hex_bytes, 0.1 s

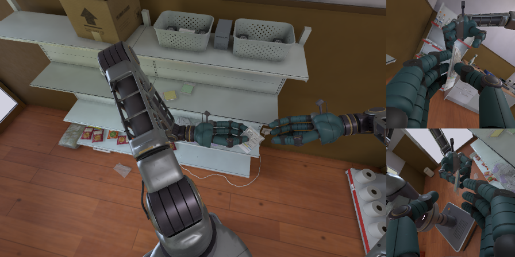R 367 729 451, -91 40 5, 29 57 77, 65, tips 0 -48 232, 37 45 234, 0 45 234, -37 45 234. L 237 805 494, 99 -10 -13, -17 -52 -84, 7, tips 0 24 231, 37 -10 233, 0 -12 234, -37 -10 234. Camera 1025, 0 83 56, 100 0 0

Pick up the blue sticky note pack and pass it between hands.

804803820800800800AD78008008008008008008008008008008008008008007FF800800800FFF800800800800800800800800800800800800
